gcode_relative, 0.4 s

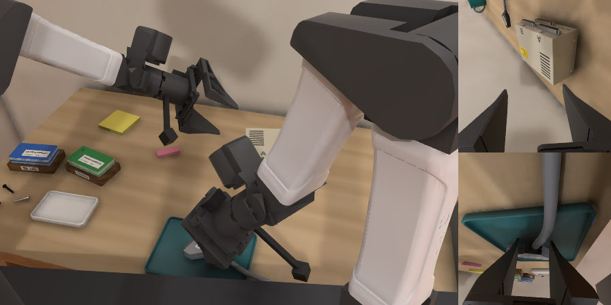R 259 -96 18, 26 54 -80, -89 45 1, 41. L 511 -87 125, 27 -84 -48, 2 50 -87, 75. Camera -126 -140 580, 76 5 -65, 7 -100 0

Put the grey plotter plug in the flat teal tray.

T1 G91 G1 X-3.8 Y-3.4 Z28.4 A-0.1 B-0.1 C0.2 S41.1
T2 G91 G1 X0.0 Y0.0 Z0.0 A0.0 B0.0 C0.0 S74.9
